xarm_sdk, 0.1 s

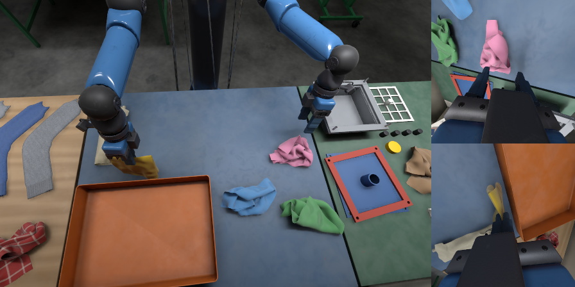R 557 -218 126, 26 0 -97, 97 -1 26, 4. L 410 358 128, 31 0 -95, -95 1 -31, 59. Base. Camera 738 10 704, -39 5 -92, 0 100 6
right.set_servo_cartesian([557.0, -218.3, 126.0, 164.8, 0.0, 89.4])
right.set_gripper_position(35)
left.set_servo_cartesian([410.2, 357.5, 128.1, -162.0, 0.1, -90.5])
left.set_gripper_position(531)
base.move(0.0, 0.0, 0.0)

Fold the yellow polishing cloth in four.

right.set_servo_cartesian([542.9, -218.1, 115.6, 162.8, 0.3, 89.9])
right.set_gripper_position(0)
left.set_servo_cartesian([410.1, 357.4, 128.5, -162.0, 0.1, -90.5])
